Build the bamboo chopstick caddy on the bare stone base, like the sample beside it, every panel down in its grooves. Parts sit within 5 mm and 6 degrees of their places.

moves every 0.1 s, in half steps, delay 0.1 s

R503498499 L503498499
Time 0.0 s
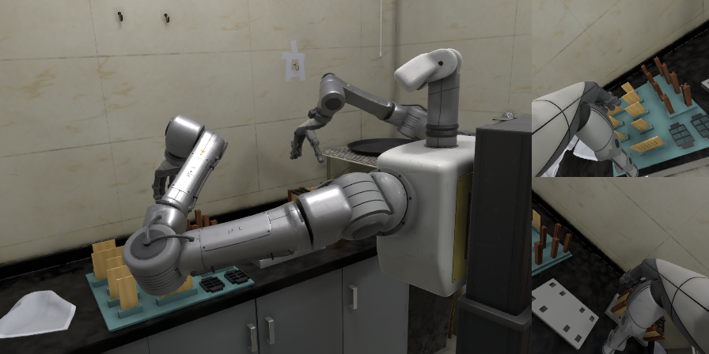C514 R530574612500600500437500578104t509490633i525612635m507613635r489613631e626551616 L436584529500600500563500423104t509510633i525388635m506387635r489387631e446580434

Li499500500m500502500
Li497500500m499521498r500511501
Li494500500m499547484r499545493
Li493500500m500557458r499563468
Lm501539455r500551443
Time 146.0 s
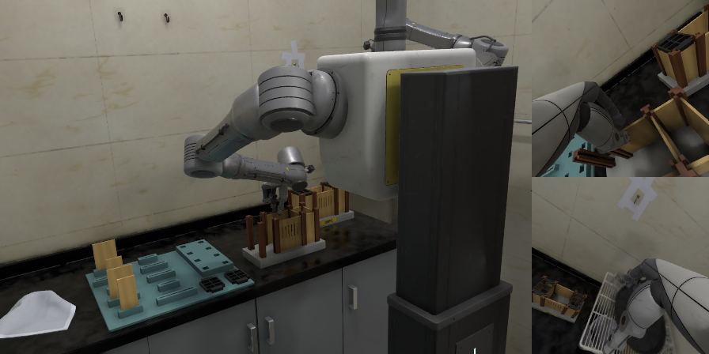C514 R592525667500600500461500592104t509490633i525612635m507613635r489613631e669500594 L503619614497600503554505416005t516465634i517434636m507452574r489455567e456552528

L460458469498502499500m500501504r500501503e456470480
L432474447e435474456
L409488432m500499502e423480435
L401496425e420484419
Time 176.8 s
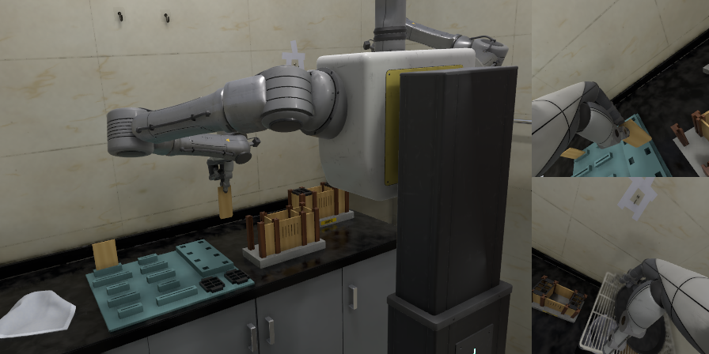C514 R592525667500600500461500592104t509490633i525612635m507613635r489613631e669500594 L463590592497600505551505414000t517457634i518443635m507451568r489453560e423530497

L590488546t503475489e554512582
L563498532502502501500t503475489e544514558
L535508516t503475489e526512530
L514518503t503475489
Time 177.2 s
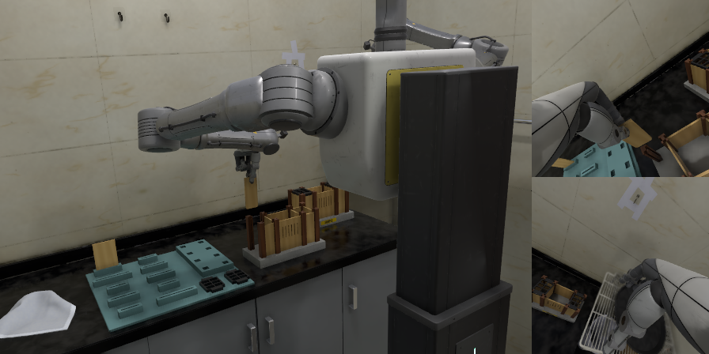C514 R593525667500600500461500592104t509490633i525612635m507613635r489613631e669500594 L484588603497600505551506414000t517457634i518443635m507451568r489453560e434532516

L501518498t503475489
Lt503475489
Lt503475489
Lt503475489
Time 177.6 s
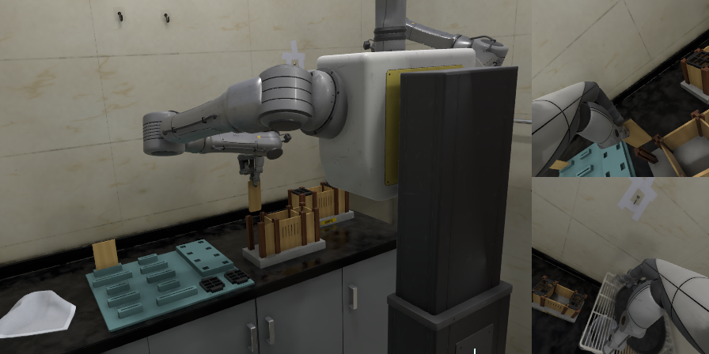C514 R592525667500600500461500592104t509490633i525612635m507613635r489613631e669500594 L484591604497600505551506414000t517457634i518443635m507451568r489453560e435534516

Lt503475489
Lt503475489
Lt503475489
L498498495t503475489
Lt503475489
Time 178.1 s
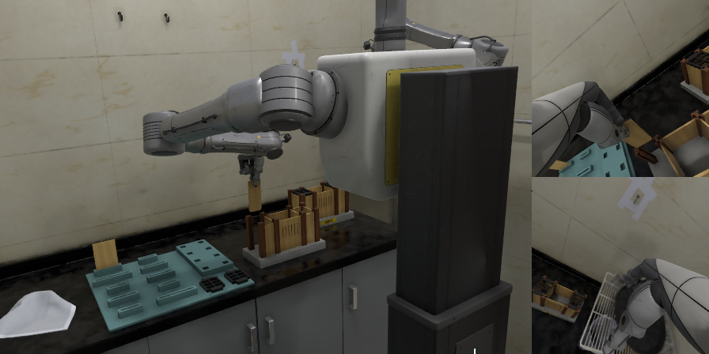C514 R593525667500600500461500592104t509490633i525612635m507613635r489613631e669500594 L484591604497600506551506414000t517457634i518443635m507451568r489453560e435534516

Lt503475489
Lt503475489
Lt503475489
L499498497500498500500t503475489
L501502498499496497500t503475489
L503508497497494497500t503475489
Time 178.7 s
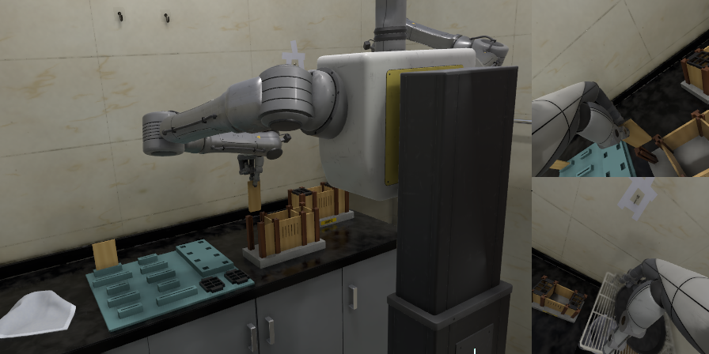C514 R593525667500600500461500592104t509490633i525612635m507613635r489613631e669500594 L484591604497600505551506414000t517457634i518443635m507451568r489453560e435534516

L501512496499494497500t503475489
L499514497t503475489
L499518497t503475489
L499520496t503475489
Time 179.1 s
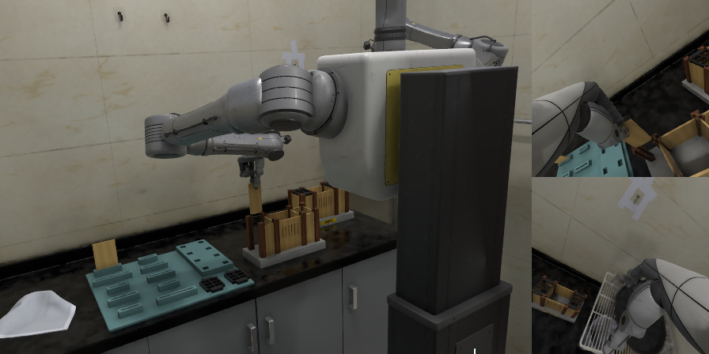C514 R593525667500600500461500592104t509490633i525612635m507613635r489613631e669500594 L484594604498600504554505416000t517457634i518443635m507451568r489453560e436536516

L499512496t503475489
Lt503475489
Lt503475489
Lt503475489
L501502498t503475489
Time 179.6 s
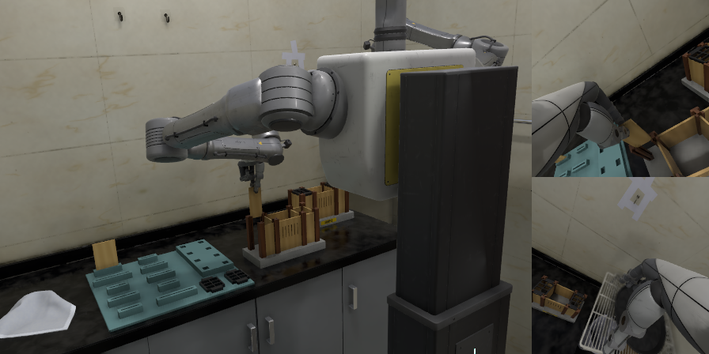C514 R593525667500600500461500592104t509490633i525612635m507613635r489613631e669500594 L484597603498600504554505416000t517457634i518443635m507451568r489453560e436538516

L501518498t503475489
L499536497t503475489e506516500
L499558497t503475489e511528500
L499572497t503475489e514540496
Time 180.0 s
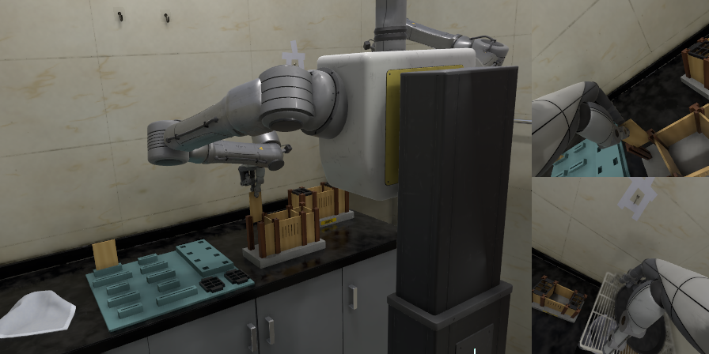C514 R593525667500600500461500592104t509490633i525612635m507613635r489613631e669500594 L485604604498600504554504416000t517457634i518443635m507451568r489453560e437542516

L499580497t503475489e518548496
L499576496t503475488e518546496
L499562496t503475488
L499546497500502500500t502475489
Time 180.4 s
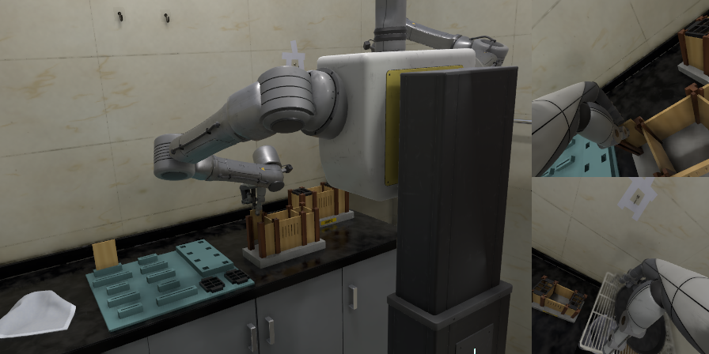C514 R592525667500600500461500592104t509490633i525612635m507613635r489613631e669500594 L484619603498600504554504416000t517457633i518443635m507451568r489453560e440549515

L499528497t502475489
L501514498t502475489
L499504497t502475489
Lt502475489
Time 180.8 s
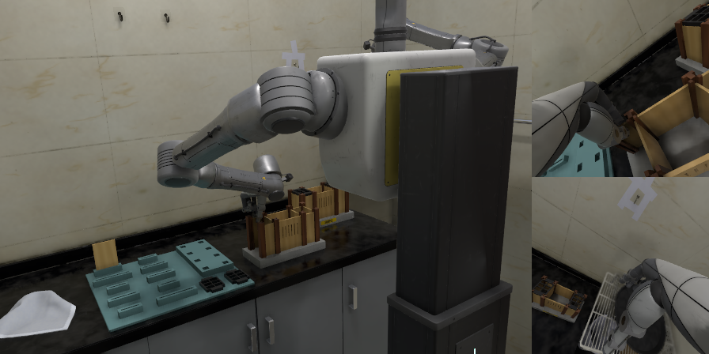C514 R593525667500600500461500592104t509490633i525612635m507613635r489613631e669500594 L484625604498600504553504416000t517457633i518443635m507451568r489453560e442553514

Lt502475489
Lt502475489
Lt501481492i503520491
L501500498t500493498i501507498
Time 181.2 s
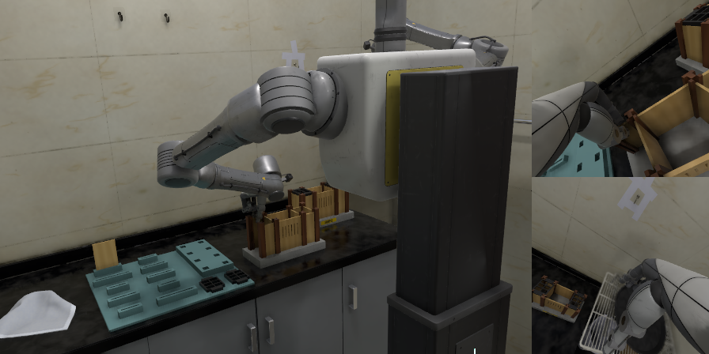C514 R593525667500600500461500592104t509490633i525612635m507613635r489613631e669500594 L484625604498600504553504416000t517457633i519443635m507451568r489453560e442553514

Lt500501500i499500500
Li499500500
L499500496i500500499
Lt500500499i500499499
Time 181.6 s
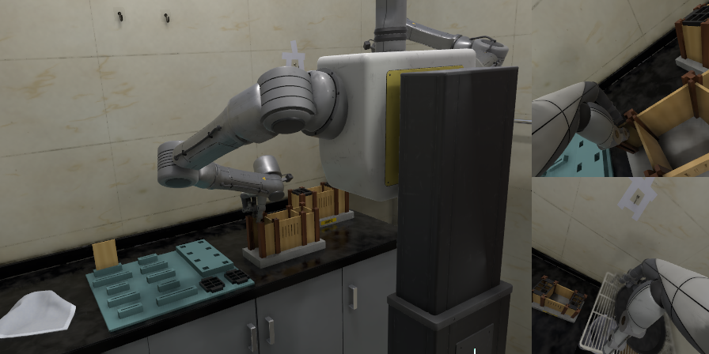C514 R593525667500600500461500592104t509490633i525612635m507613635r489613631e669500594 L484625604498600504553504416000t517459634i518441636m507451568r489453560e442554514

L499496497t500502499i500497499
L499494497t499506500i499493500m500501503r500501503
L499488497t499506501m500500505r500503506
L499474497t500503501m500503505r500503507
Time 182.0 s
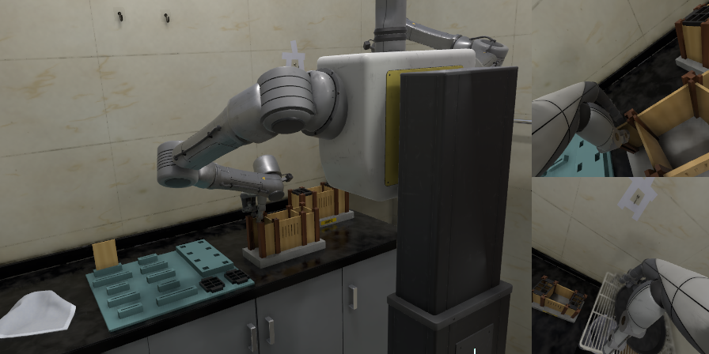C514 R592525667500600500461500592104t509490633i525612635m507613635r489613631e669500594 L484624603498600504553504416004t516464634i518435635m507452571r489455564e442553514

L497458497m500501506r500502506e492474506
L487450495m500499505r500500504e483466500
L471450492m500499505r500500503e475466491
L438464485m500500502e463468472
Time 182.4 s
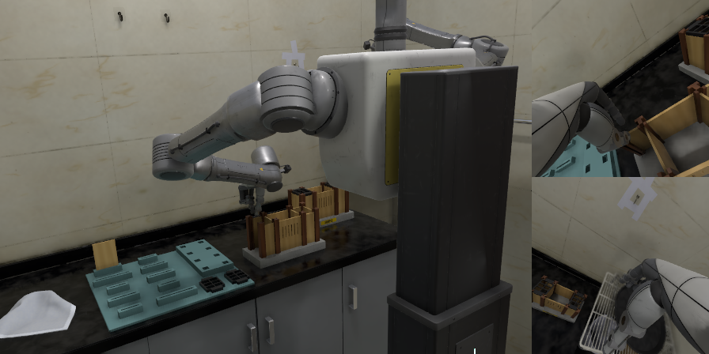C514 R593525667500600500461500592104t509490633i525612635m507613635r489613631e669500594 L481615603498600504553504416005t516465634i517434635m507453578r489456570e438547513

L407480480m499500502e454470454
L386496475e451472441
L378502472499500497500e454474437
L376504472m500500501e458476437
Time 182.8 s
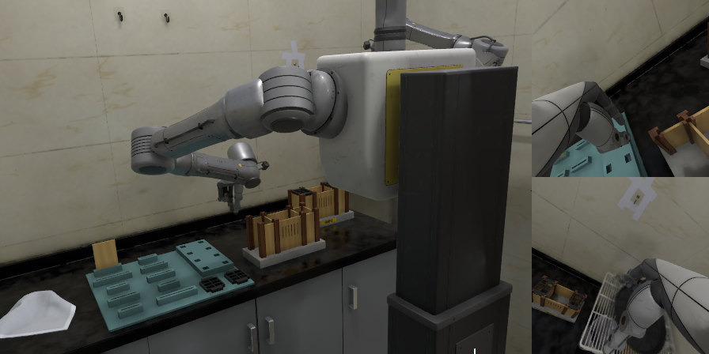C514 R592525667500600500461500592104t509490633i525612635m507613635r489613631e669500594 L459613598499600503553503416005t516465634i517434635m506453579r489457571e427541501

L378506472i499500500e465480441
L376508472500502500500e471478450
L376506472
L374506473498500499500
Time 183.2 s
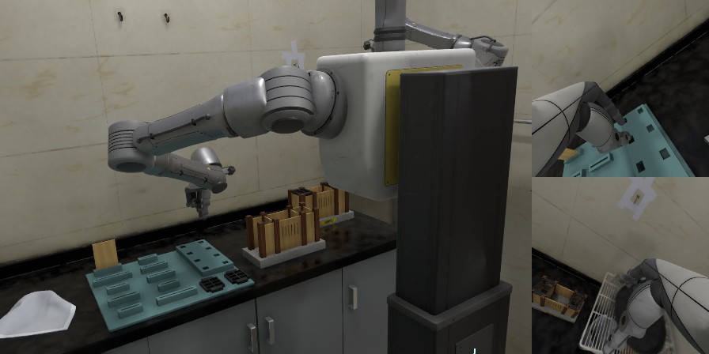C514 R593525667500600500461500592104t509490633i525612635m507613635r489613631e669500594 L433615593499600503552503415005t516465634i517434635m507453580r489457571e420536488

L376508474
L376508472e488478479
L378508472500502500500e491480482
L376506474e495486490
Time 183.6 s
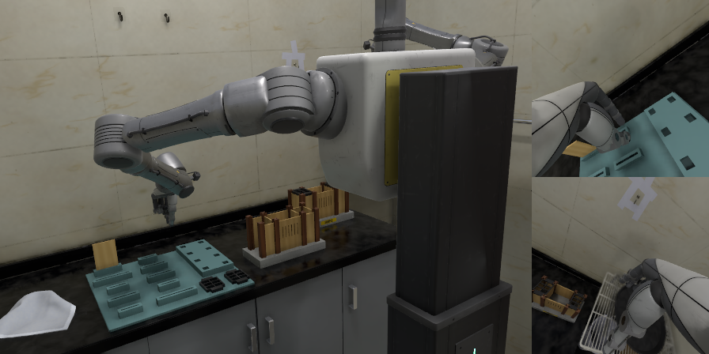C514 R592525667500600500461500592104t509490633i525612635m507613635r489613631e669500594 L410617588500600502552501415005t516465634i517434635m507453580r489457571e418532483

L378506472e497488501
L378506472499500502500
L378506472
L382506474498500499500
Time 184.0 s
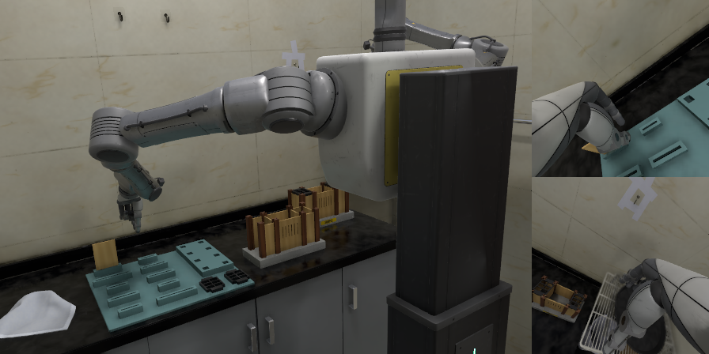C514 R592525667500600500461500592104t509490633i525612635m507613635r489613631e669500594 L384619582500600501551501414005t516465634i517434635m507453580r489457571e417529482

L392506477
L413500482
L443500487
L474502491499500502500
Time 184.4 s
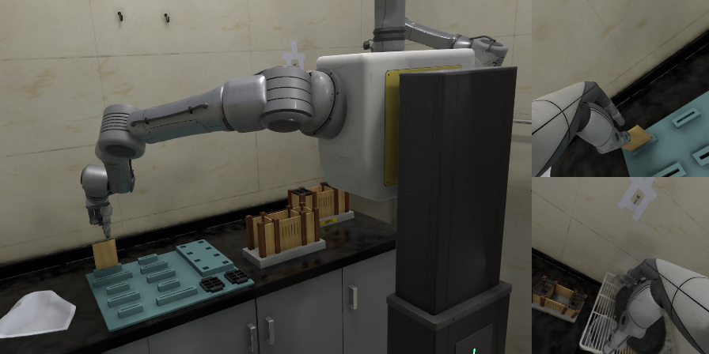C514 R592525667500600500461500592104t509490633i525612635m507613635r489613631e669500594 L362620578501600501551500414005t516465634i517434635m507453580r489457571e420528490

hold
hold
hold
hold
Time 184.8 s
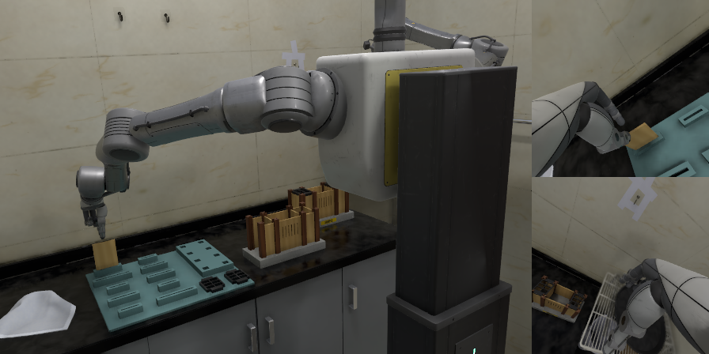C514 R592525667500600500461500592104t509490633i525612635m507613635r489613631e669500594 L360620577501600501551500414005t516465634i517434635m507453580r489457571e421530492

hold
hold
L508498496
hold
hold
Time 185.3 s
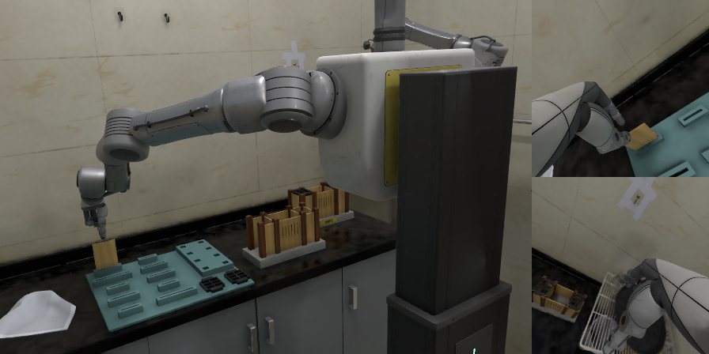C514 R592525667500600500461500592104t509490633i525612635m507613635r489613631e669500594 L360620577501600500551500414005t516465634i517434635m507453580r489457571e421530492

hold
L503512497499500502500
L503528497t500499500i500501500
L503540497t501496500i501504500
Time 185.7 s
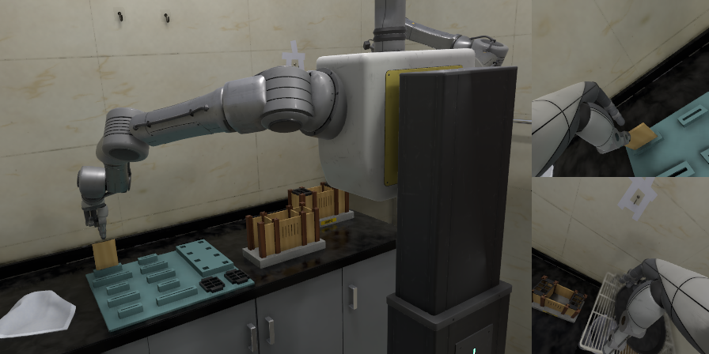C514 R592525667500600500461500592104t509490633i525612635m507613635r489613631e669500594 L361622577500600500551500414005t516464634i517434635m507453580r489457571e421532493

L501540496i501505500
L503524497t500496500i500505500
L504508495t500497500i500505500
Lt500497500i500505500
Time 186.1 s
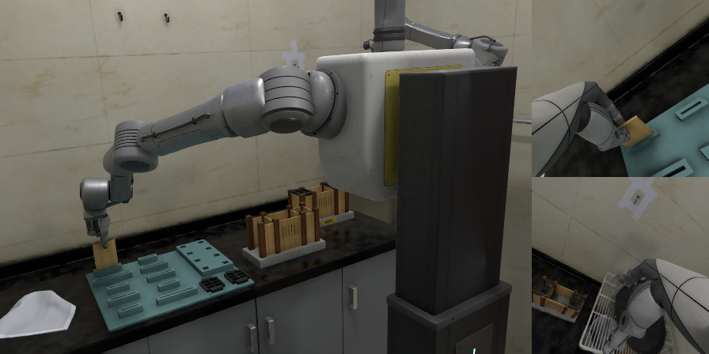C514 R592525667500600500461500592104t509490633i525612635m507613635r489613631e669500594 L361629577500600500551500414000t517461634i517438636m507453580r489457571e424538495

Lt501497500i501505500
Lt500497499i501505498
Lt501486495i503515494m500500497r500500498
L503494497t502476489i504523488r500500497
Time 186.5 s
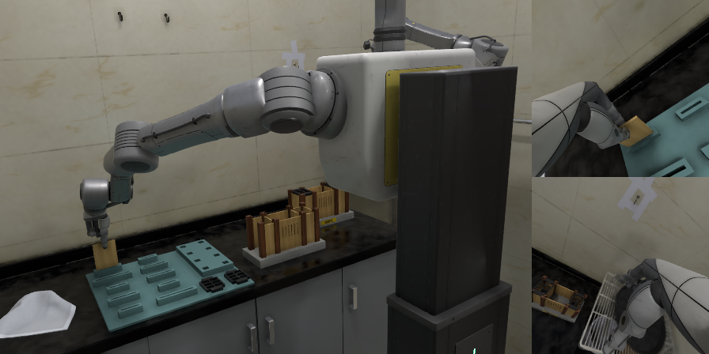C514 R592525667500600500461500592104t509490633i525612635m507613635r489613631e669500594 L360629577500600500551500414000t517459634i518442636m506453580r489457571e424538495

L503474497t503473488i505526487m500500496r500500497e496478501
L507452498t503474488m500500497r500500497
L524444498500504500500t503474489m500500497r500500497
L549448500500512500500t503474488m500500497r500500497
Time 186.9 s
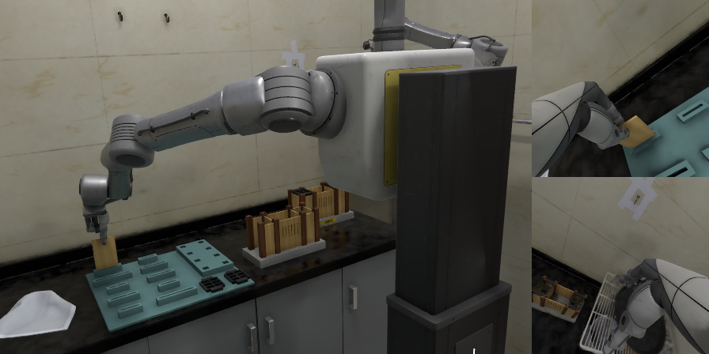C514 R592525667500600500461500592104t509490633i525612635m507613635r489613631e669500594 L360625577500600500551500414000t517457634i518443635m507453576r489456567e422533494

L582452503502522501500t503474488i505526487m500500497r500499497
L608460506502530501500t503474489m500500497r500499497
L623464507503538499500t503475489m500500497r500499497
L626464508501542496500t503475489m500500497e493460478
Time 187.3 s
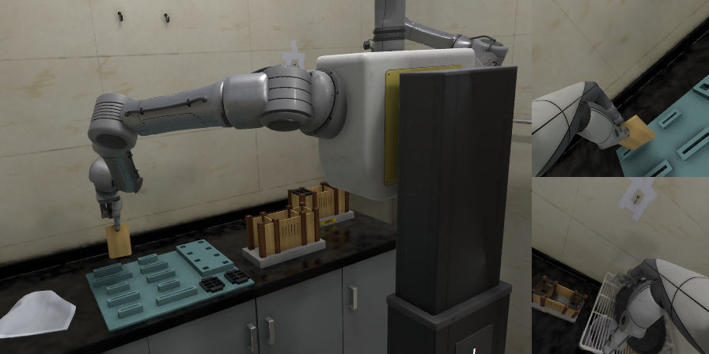C514 R592525667500600500461500592104t509490633i525612635m507613635r489613631e669500594 L379614579498600501535501406000t517457634i518443635m507453571r489455563e416519482

L626462510501546496500t503475488m500499497r500499498e497454497
Re494508506 L626464510503548499500t503475488e501450509
Re494506506 L626464510503550499500t503475489r500498499e505446521
L626464510501552496500t503475489e510444531
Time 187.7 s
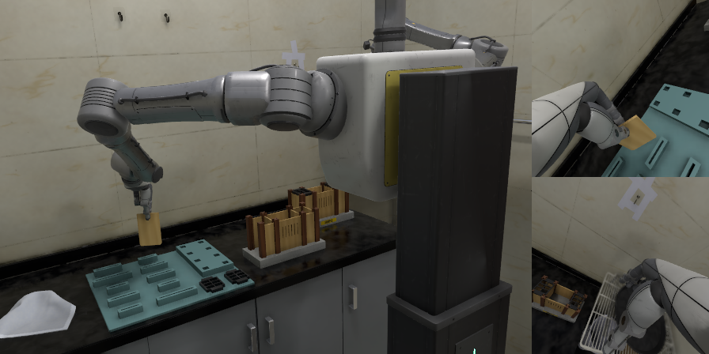C514 R592525667500600500461500592104t509490633i525612635m507613635r489613631e669500594 L401607582499600502507502400000t517457633i518443635m507452568r489455561e415512480

L626464510501554496500t503475489
L626464510501554498500t503475489
L628462511501554498500t503475489
L626462510501554496500t503475489
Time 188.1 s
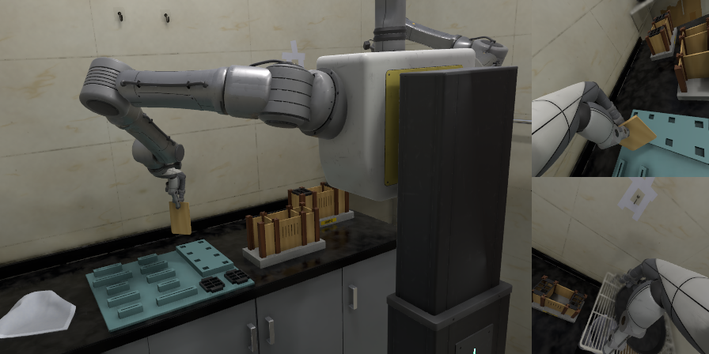C514 R592525667500600500461500592104t509490633i525612635m507613635r489613631e669500594 L430599585501600504465504406000t517457633i518443635m507451568r489453560e417503486

L623462511501552496500t503475489e510512533
L623464511501550496500t503475489e513510541
L627466512501548498500t503475489e517514548
L625470512501544498500t503475489e520514552
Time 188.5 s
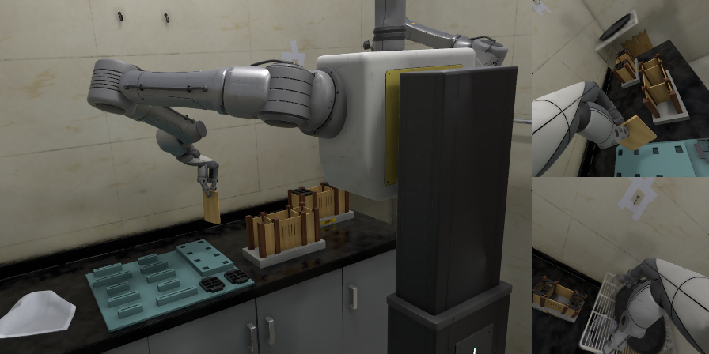C514 R592525667500600500461500592104t509490633i525612635m507613635r489613631e669500594 L452593588503600504437505422000t517457633i518443635m507451568r489453560e419503490

L619476512501538496500t503475489e525510557
L607482510501532496500t503475489
L583494506501524498500t503475489
L554504502501514498500t503475489
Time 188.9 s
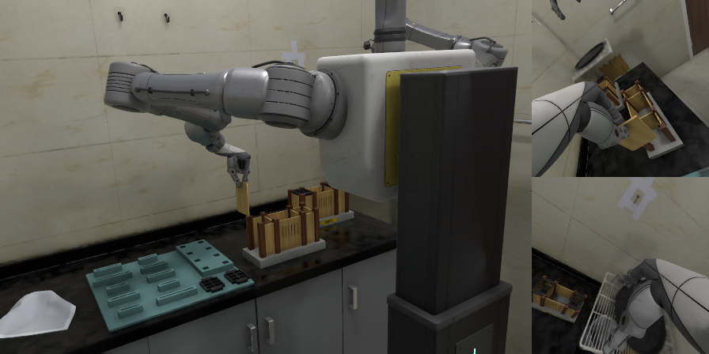C514 R593525667500600500461500592104t509490633i525612635m507613635r489613631e669501594 L480588591505600504417507445000t517457633i518443635m507451568r489453560e424505503

L525514500t503475489
L507518498t503475489
L499514496t503475489
Lt503475489
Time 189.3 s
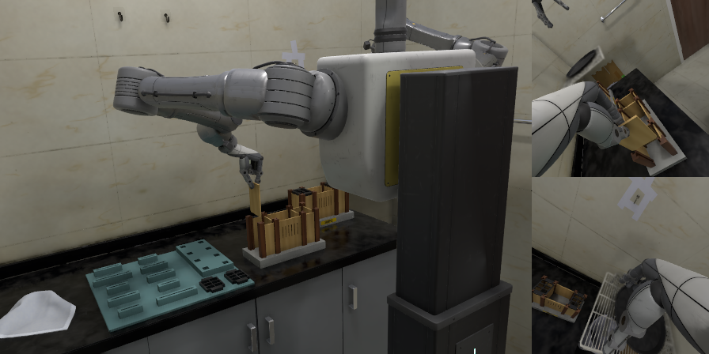C514 R592525667500600500461500592104t509490633i525612635m507613635r489613631e669501594 L485590592506600503414507449000t517457633i518443635m507451568r489453560e425507506

Lt503475489
Lt503475489
Lt503475489
Lt503475489
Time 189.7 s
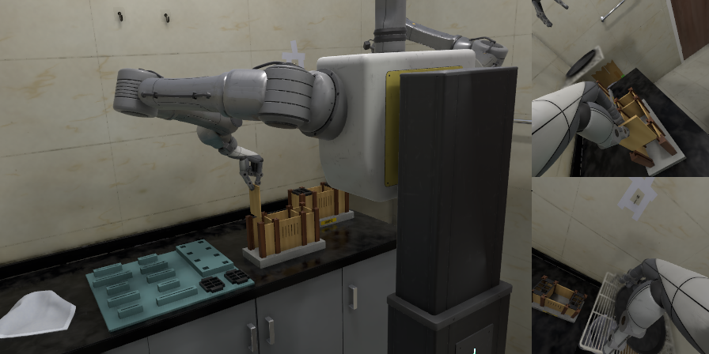C514 R593525667500600500461500592104t509490633i525612635m507613635r489613631e669501594 L485591591506600504415507449000t517457633i518443635m507451568r489453560e425508506

L497498497t503475489
L494498498t503475489
Lt503475489
Lt503475489
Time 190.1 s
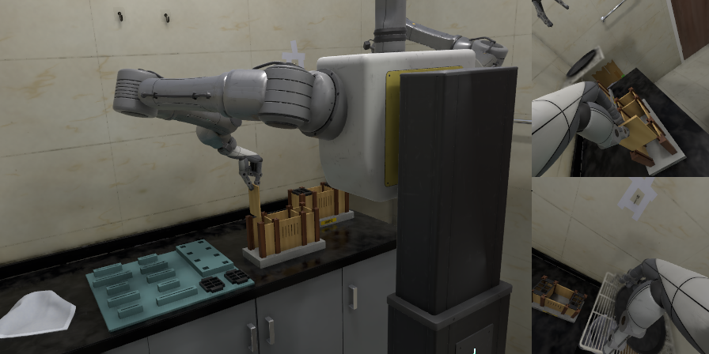C514 R592525667500600500461500592104t509490633i525612635m507613635r489613631e669501594 L484591592506600504415507448000t517457633i518443635m507451568r489453560e425508505

L499498496t503475489
Lt503475489
L499500497t503475489
L497506497497500501500t503475489
L497512497497498501500t504475489
L499514497t504475489
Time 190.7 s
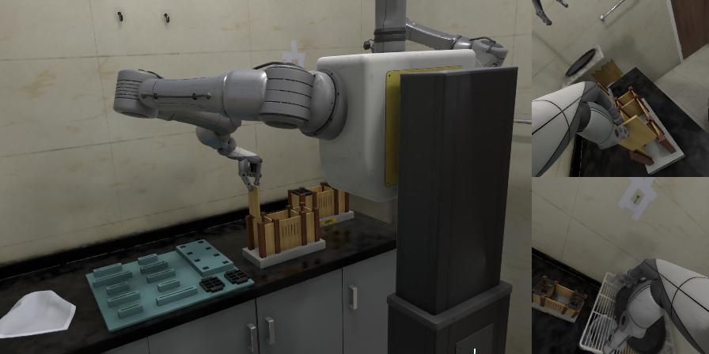C514 R593525667500600500461500592104t509490633i525612635m507613635r489613631e669501594 L484593591506600502415506448000t517457633i518443635m507451568r489453560e425509506

L499514497t504475489
L499518496t504475489e504510512
L501518496t504475489
L501510496t504475489
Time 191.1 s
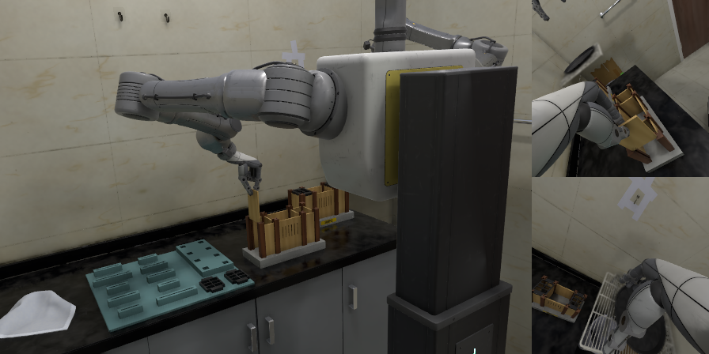C514 R592525667500600500461500592104t509490633i525612635m507613635r489613631e669501594 L483596592506600502415506448000t517457633i518443635m507451568r489453560e425510506

Lt504475489
Lt504475489
Lt504475489
L499506497t504475489
L501524498t504475489
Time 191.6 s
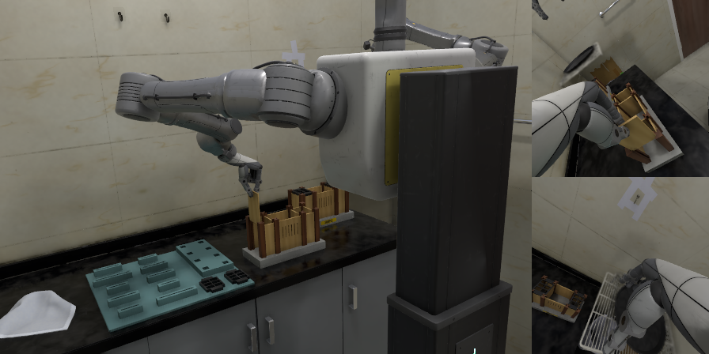C514 R593525667500600500461500592104t509490633i525612635m507613635r489613631e669500594 L484597591506600502415506448000t517457633i518443635m507451568r489453560e426510507

L501544498t504475489
L499564497t504475489
L499576496502500501500t504475489e512548515
Re494500504 L499578496t504475489e514552513
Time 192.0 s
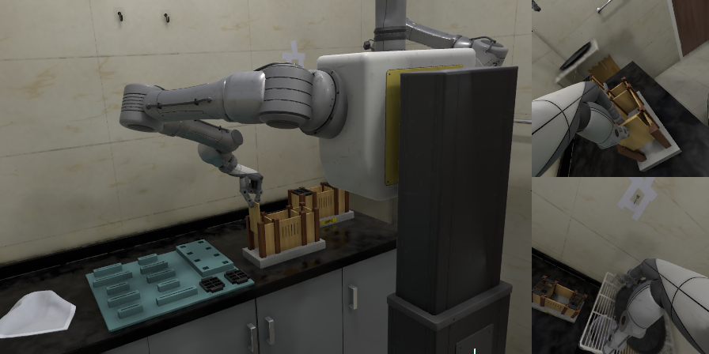C514 R592525667500600500461500592104t509490633i525612635m507613635r489613631e669501594 L483611592506600502415506448000t517457633i518443635m507451568r489453560e427519509

L501570498t504475489e515552512
L501554498t504475489
L499538496t504475489
L499520497t504475489
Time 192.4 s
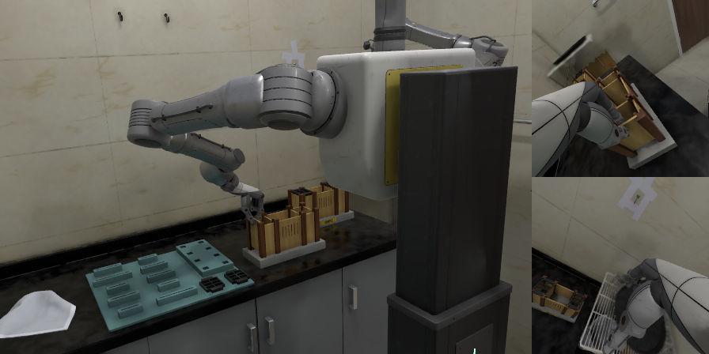C514 R593525667500600500461500592104t509490633i525612635m507613635r489613631e669500594 L484622592506600503415506448000t517457633i518443635m507451568r489453560e429527510

L501510496t504475489
Lt504475489
hold
L499498497
hold
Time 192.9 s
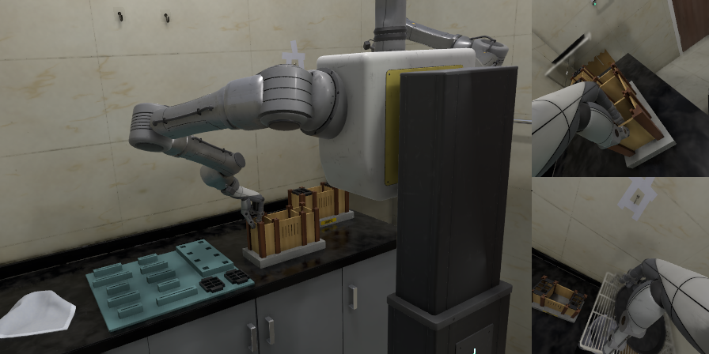C514 R593525667500600500461500592104t509490633i525612635m507613635r489613631e669500594 L484625592505600503415506448000t517457633i518443635m507451568r489453560e430529510

Lt502486495i502515494
L501500498t500499500i500501500
Lt500501500i501500500
Li501500500
L499498496t500500499i500500499
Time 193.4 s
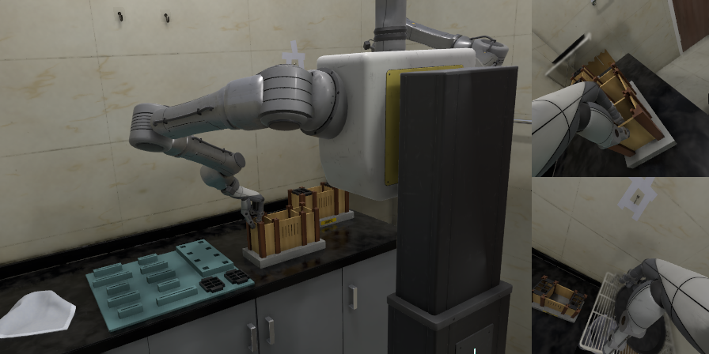C514 R593525667500600500461500592104t509490633i525612635m507613635r489613631e669500594 L484625592505600503415506448000t517458634i518441636m507451568r489453560e430529511

Lt500500499i500499499
L499496497t499504499i499496499
L501492498t499506500i499492500m500502504r500502505
L501484498i499494500m500503505r500503507
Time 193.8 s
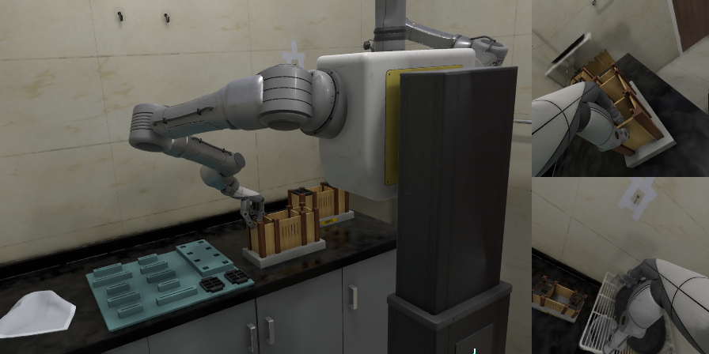C514 R592525667500600500461500592104t509490633i525612635m507613635r489613631e669500594 L483625592505600503415506448000t517460633i518440635m507451568r489453560e430529510

L499468496t500502501i499497501m500501508r500503507
L499456491500496500500r500501506
L495450483500492500500m500499505e488454492
L488458475499484502500t499504500i499496499
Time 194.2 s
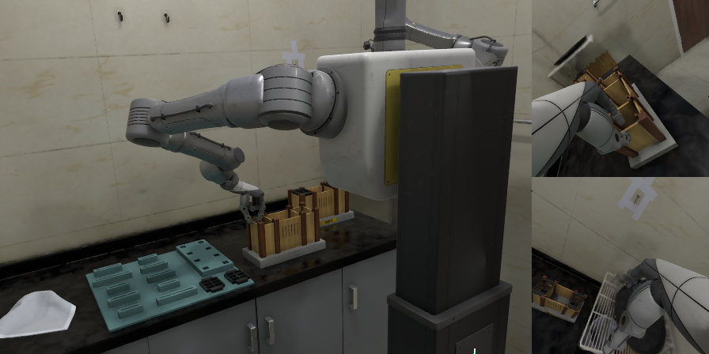C514 R592525667500600500461500592104t509490633i525612635m507613635r489613631e669500594 L483619591505600503416506447005t516465634i517434636m507454576r489457569e428525509

L480476459499472502500t499508500i500493499m500500502r500500501e478452471
L480488447500466500500t498510500i499490500m500500502e467498442
L483492439498460499500t498511500i499489500e457564398
L476498435498448499500t498511500i499489500e463612370
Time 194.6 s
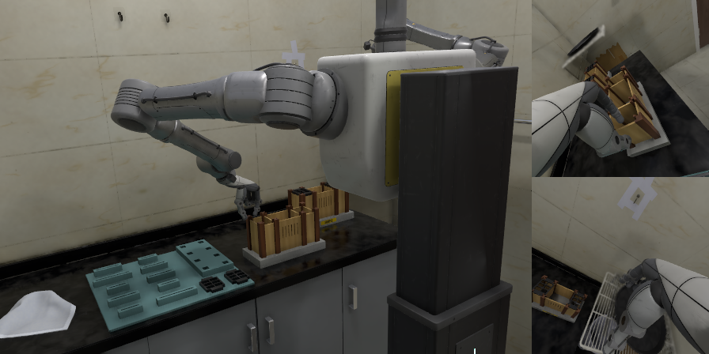C514 R593525667500600500461500592104t509490633i525612635m507613635r489613631e669500594 L480612583503600503428504430018t515474634i516425635m507453580r489456571e421521495

L469506432499438502500t498511500i500489500e478620369
L470516434499434502500t498511500i500489500e495608386
L475528445499434502500t498510500i500489500e511600408
L480544455499434502500t498510500i500489500e524600432
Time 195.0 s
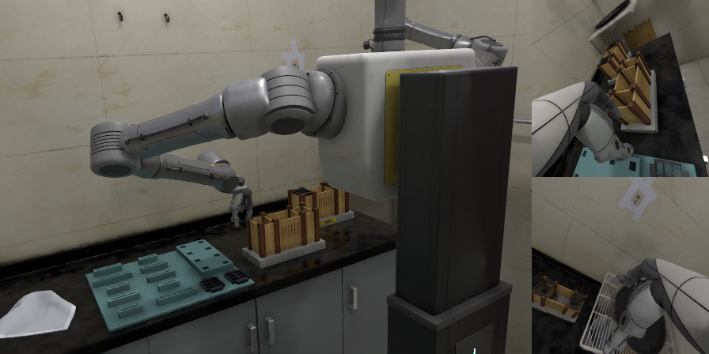C514 R592525667500600500461500592104t509490633i525612635m507613635r489613631e669500594 L474614569501600502465503406039t512488634i516411635m507453580r489456571e419543471

L483556464499434502500t498510499i500490500
L487566470497434501500t498510499i500491500
L488572475497434501500t499506500
L488578473497434501500
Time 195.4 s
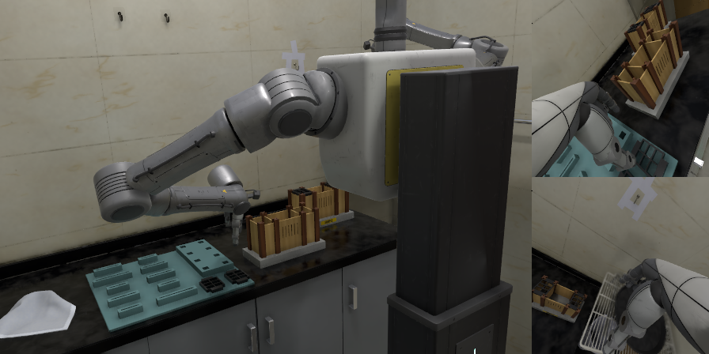C514 R592525667500600500461500592104t509490633i525612635m507613635r489613631e669500594 L471624563500600502506502400057t511499634i516399635m507453580r489456571e424559464

L490576473497440501500e557584488
L491566478497454501500
L493548485497470501500
L495524490
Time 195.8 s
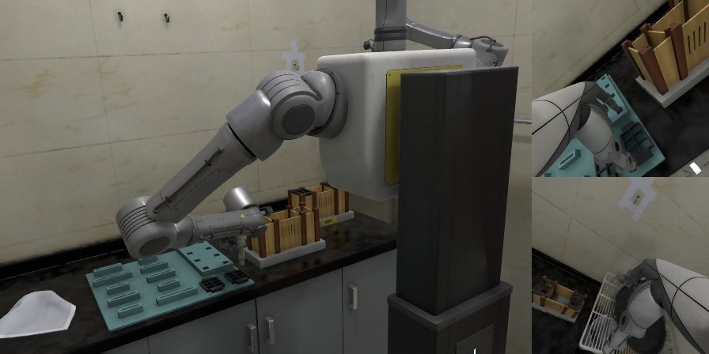C514 R593525667500600500461500592104t509490633i525612635m507613635r489613631e669500594 L469639558501600500546500411061t510502634i516396635m507453580r489456571e435575460

L498506495
hold
hold
hold
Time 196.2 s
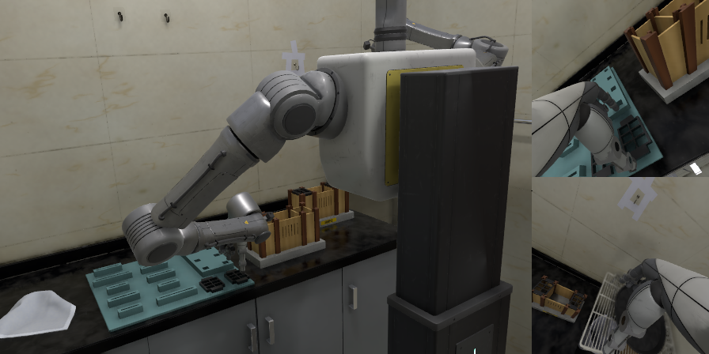C514 R593525667500600500461500592104t509490633i525612635m507613635r489613631e669500594 L469642557500600499551499414061t510502634i516396635m507453580r489456571e437578460

hold
hold
L501500498
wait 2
L498520499502500501500
L498540499
L501544498
